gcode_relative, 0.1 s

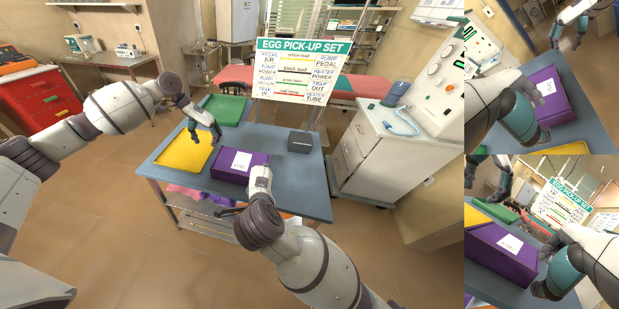R 550 29 147, 47 -1 -88, 88 0 47, 50, tips 21 23 153, 30 93 155, 6 93 154. L 682 287 191, -1 2 -100, -17 99 2, 50, tips 21 -23 153, 30 -93 155, 6 -93 155. Base. Head 16 44. Camera 190 23 635, 69 20 -69, 28 -96 0

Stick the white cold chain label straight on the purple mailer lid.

M2
